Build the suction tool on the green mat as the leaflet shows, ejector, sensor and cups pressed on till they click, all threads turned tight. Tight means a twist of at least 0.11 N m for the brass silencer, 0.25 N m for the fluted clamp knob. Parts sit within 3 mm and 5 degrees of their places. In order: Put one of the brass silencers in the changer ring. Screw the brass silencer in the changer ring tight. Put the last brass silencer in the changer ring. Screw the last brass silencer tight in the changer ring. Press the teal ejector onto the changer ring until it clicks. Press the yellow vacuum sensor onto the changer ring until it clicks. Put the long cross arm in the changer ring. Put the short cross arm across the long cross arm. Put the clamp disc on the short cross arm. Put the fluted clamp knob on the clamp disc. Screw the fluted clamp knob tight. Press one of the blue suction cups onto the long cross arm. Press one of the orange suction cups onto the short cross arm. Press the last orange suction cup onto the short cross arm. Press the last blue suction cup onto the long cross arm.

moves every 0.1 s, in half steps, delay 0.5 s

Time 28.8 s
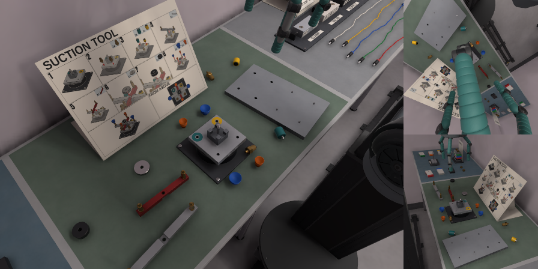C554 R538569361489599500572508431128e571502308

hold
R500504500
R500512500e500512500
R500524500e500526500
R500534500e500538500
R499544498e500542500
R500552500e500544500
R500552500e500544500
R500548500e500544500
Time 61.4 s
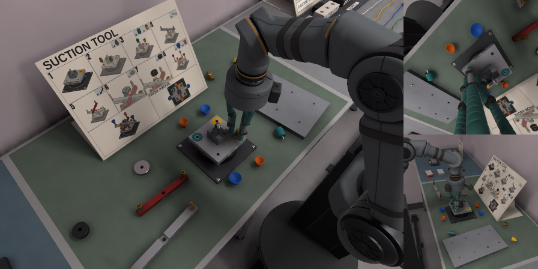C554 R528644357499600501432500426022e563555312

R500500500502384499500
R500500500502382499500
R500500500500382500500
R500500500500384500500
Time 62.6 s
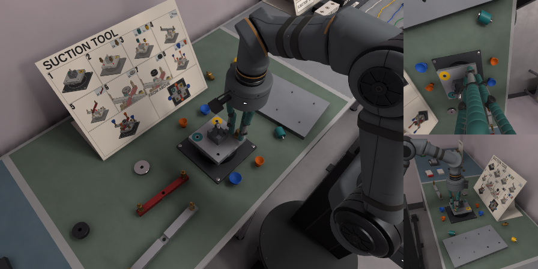C554 R528644357499600501599501510022e563553312

R498500501502384499500
R499500498500384500500
R500500500500384500500
R501502502500384500500
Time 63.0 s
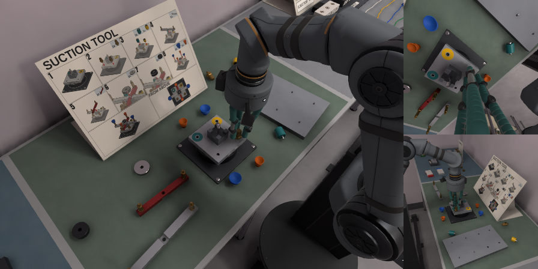C554 R528644357499600501556500583022e563553313

R500500500502384499500
R499500498502382499500
R499500496502382499500
R500500500500392500500
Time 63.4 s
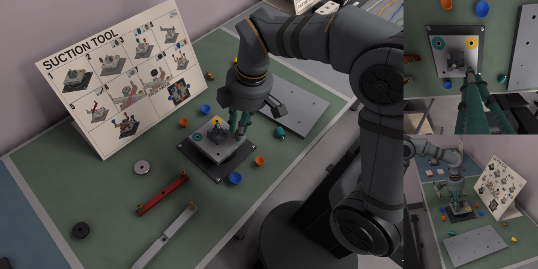C554 R528644357499600501472499596022e563553313

R501500502500432500500
hold
hold
R499500498499500498500
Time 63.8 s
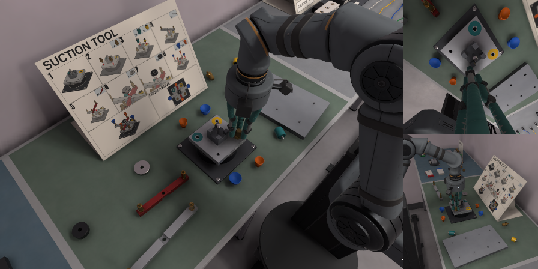C554 R528645357499600501413498550022e563552313

hold
R500500500500500500500
hold
R500500500500500500488
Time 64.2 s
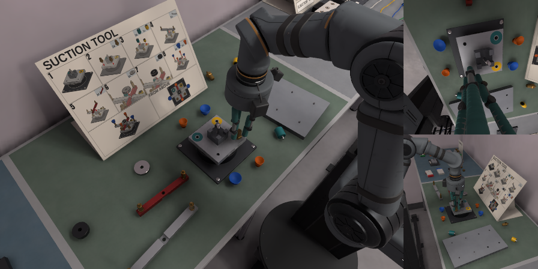C554 R528645357499600501402499522022e563552313

hold
hold
hold
hold
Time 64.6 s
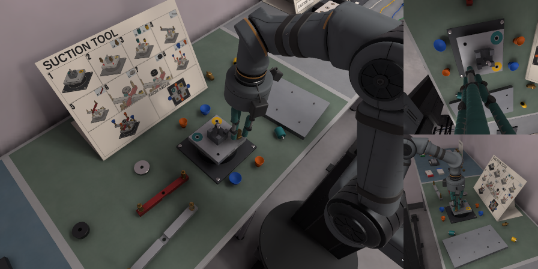C554 R528645357499600501402499522022e563552313

hold
R498500501501508502494
R498500501501548502500
R498500501500592500500
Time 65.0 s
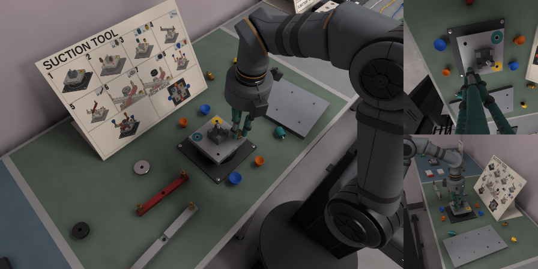C554 R529645357500600501402500522016e563552313

R498500501498614501500
R498500501498618501500e501510496
R498500501498618501500
R498500499500618500500
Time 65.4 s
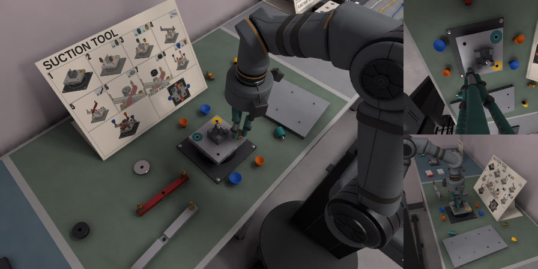C554 R529645357499600501407499536016e563552313

R498500501500618500500
R498500501501616502500
R498500501501616502500
R498500501499618502500
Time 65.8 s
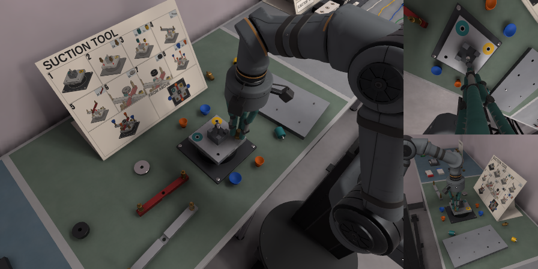C554 R529645357500600500476499597016e563553313

R498500501498618501500
R498500501498616501500
R498500501500616500500
R498500499501616502500
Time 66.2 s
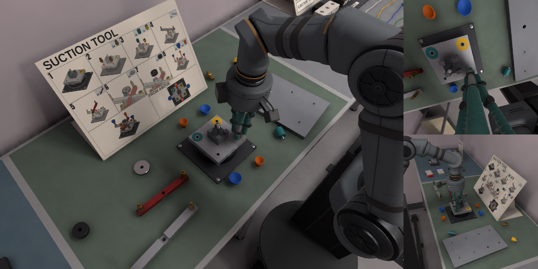C554 R529645357500600501550499587016e563554312

R498500501501616502500
R498500501500618500500
R498500501498618501500
R498500501501616502500
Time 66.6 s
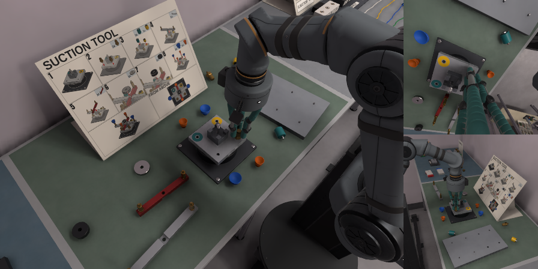C554 R529645357500600500599500517016e563554313

R498500501500616500500
R498500501500616500500
R498498501498618501500
R498498501501618502500
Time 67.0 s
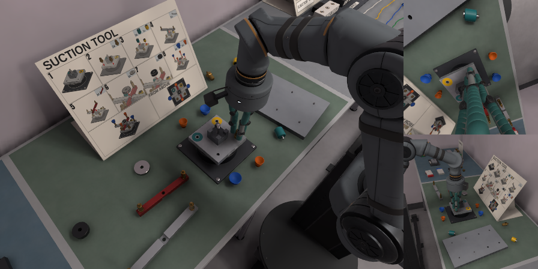C554 R529645357500600500576501435016e563554313

R498498501500616500500
R498498501500608500500
R498498501498568501500
R498498501501524502500
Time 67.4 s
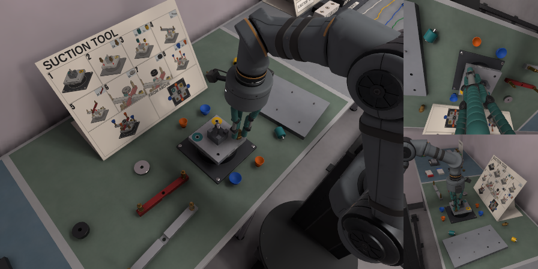C554 R529645357499600500488500401016e563555312

R498498501501504502500
hold
R498498501500500500510
R498498501500500500506
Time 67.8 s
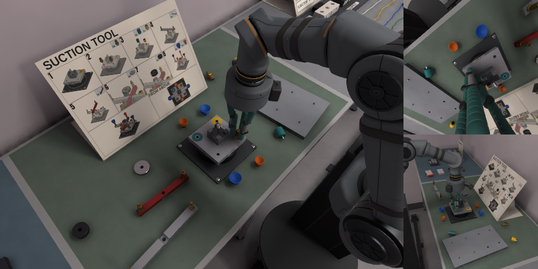C554 R529645357500600500434500425016e563555312

hold
hold
R500502500500490500500
R500502500500450500500
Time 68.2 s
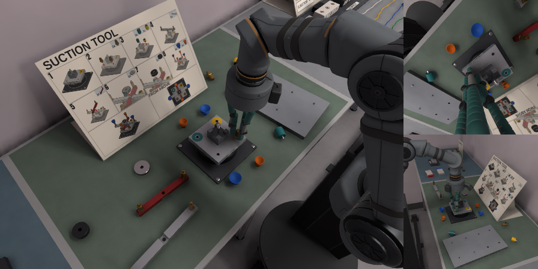C554 R529645357499600501432500427016e563555312

R500500500500408500500e502506499
R499500496500388500500
R501500498502384499500
R500502500502382499500
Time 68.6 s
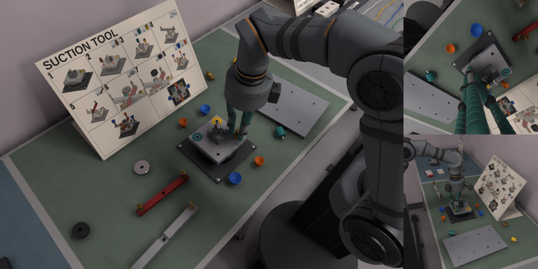C554 R528645357499600501434500425022e563555312

R500500500500382500500
R500500500500384500500
R500500500500384500500
R500500500500384500500
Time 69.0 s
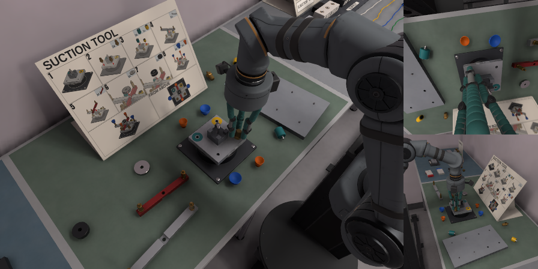C554 R528645357499600501504501400022e563556312

R500500500501384502500
R500500500501384502500
R500500500502382499500
R499500498502382499500
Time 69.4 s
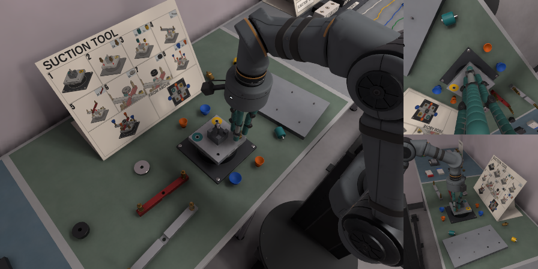C554 R528645357500600501579501439022e563555312

R499500498500384500500
R500500500500384500500
R501500502500384500500
R500500500502384499500
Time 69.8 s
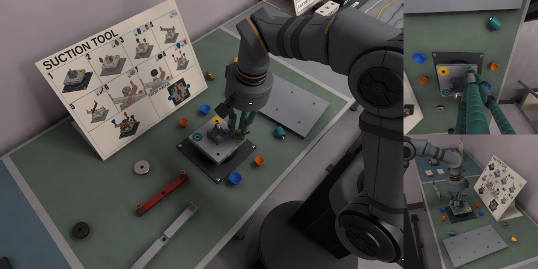C554 R528645357499600501595501532022e563554312

R500500500502384499500
R500500500502382499500
R500500500499382498500
R500500500499384498500
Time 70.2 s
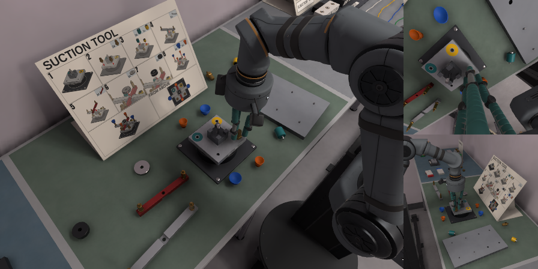C554 R528645357499600501546500589022e563553313

R499500498500384500500e501502498
R499500498502384499500
R500500500502392499500
R499502502500432500500
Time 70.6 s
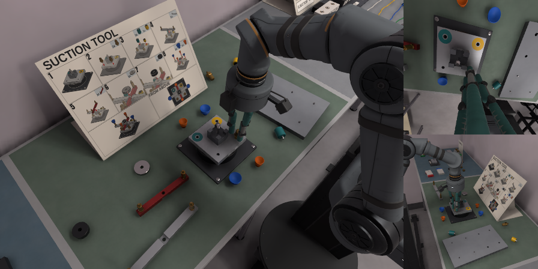C554 R528645357499600500452499588022e563552313

R501500502500476500500
R499500498500496500500
R499500498
hold
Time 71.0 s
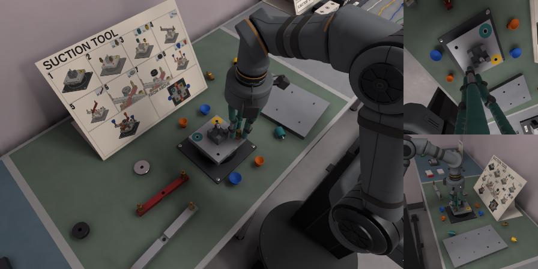C554 R528645357499600501405499533022e563552313

R501500502500502500478
hold
hold
hold
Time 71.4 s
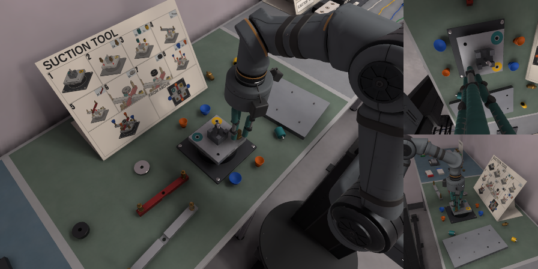C554 R528645357499600500402499521022e563552313

hold
hold
R498498501500506500500
R498498501500544500500
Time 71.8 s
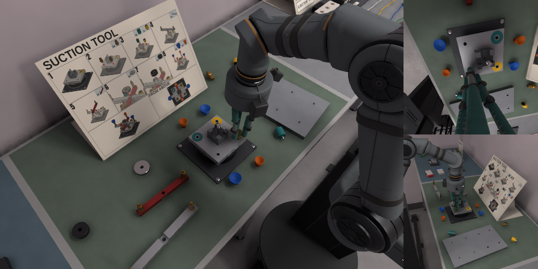C554 R529645357499600500403499522016e563552313

R498498501500586500500
R498498501501606502500
R498498501500610500500
R498498501500612500500
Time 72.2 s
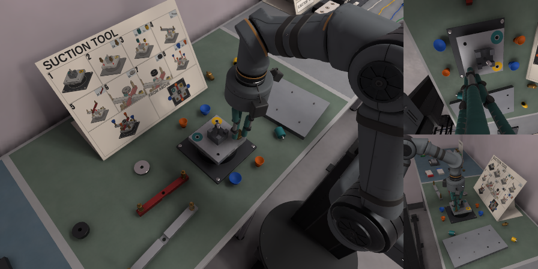C554 R529645357500600500403499524015e563552313

R498498501500610500500
R498498501499610502500
R498498501499610502500
R498498501500610500500
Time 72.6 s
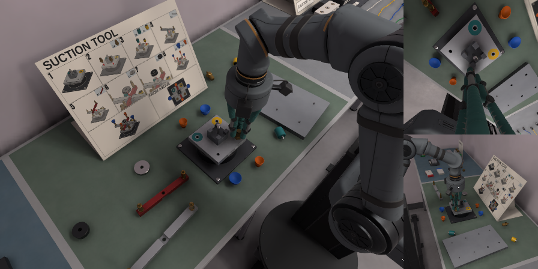C554 R529645357500600501451499587015e563553313

R498498499500610500500
R498498501501610502500
R498498501501610502500
R498498501499610502500
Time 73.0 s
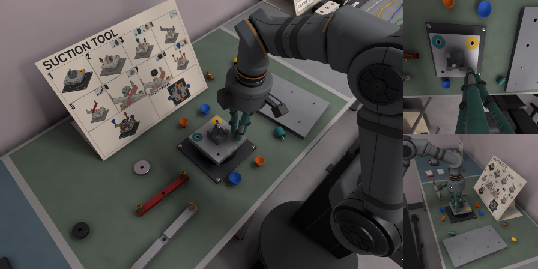C554 R529645357500600500531500595015e563553313

R498498501499610502500
R498498501500610500500
R498498499500610500500
R498498501501610502500
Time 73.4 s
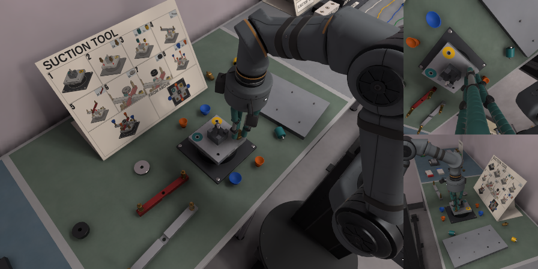C554 R529645357500600501586500551015e563554313

R498498501501610502500
R498498501500610500500
R498498501498610501500
R498498501499610502500e506508498
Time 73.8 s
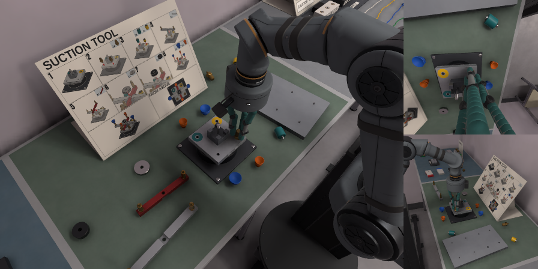C554 R529645357500600501593501463015e563554313

R498498501501610502500
R498498499500610500500
R498498501500606500500
R498500501498586501500
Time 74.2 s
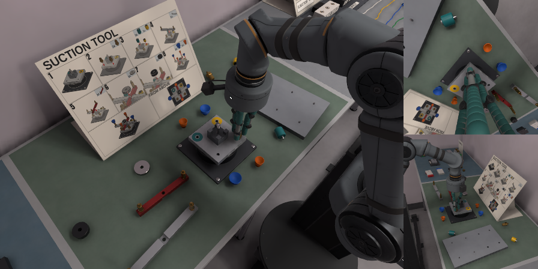C554 R529645357499600500536500407015e563554313

R498500499500562500500
R498500501500542500500
R498500501500528500500
R498500501500520500500
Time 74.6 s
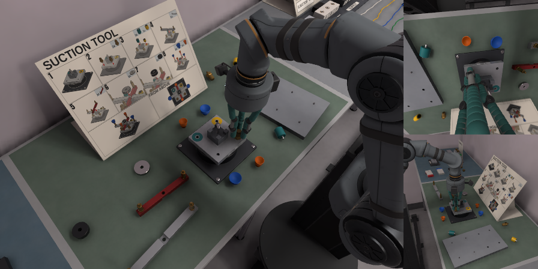C554 R529645357499600501467500406016e563556312

R498502501501514502500
hold
hold
R498502501500520500500
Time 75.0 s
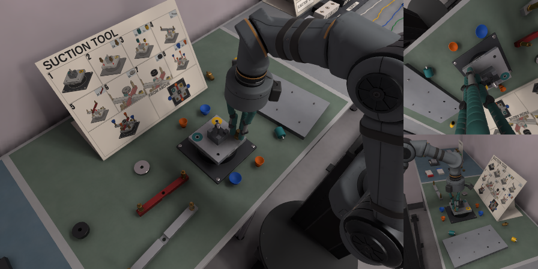C554 R529645357500600501437500422016e563556312

R498502501500540500500
R498502501498538501500
R498502501498526501500
R498502501500518500500
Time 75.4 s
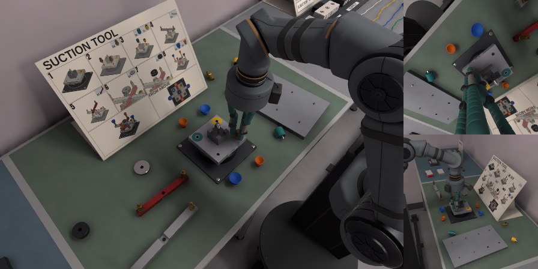C554 R529645357499600501432500427016e563556312

R498502501500514500500
hold
hold
R498502501500500500510
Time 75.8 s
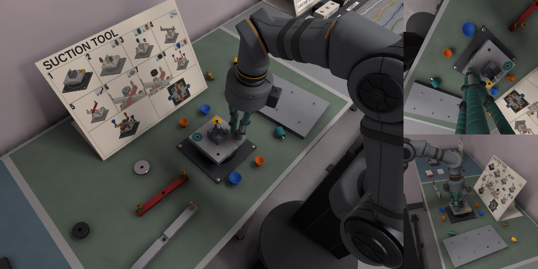C554 R529645357499600500415500447015e563556312

R498502501500500500508
hold
hold
hold
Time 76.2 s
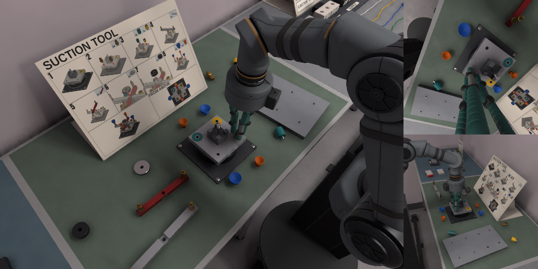C554 R529645357499600500413500451015e563556312

hold
hold
R499492498
R500482500
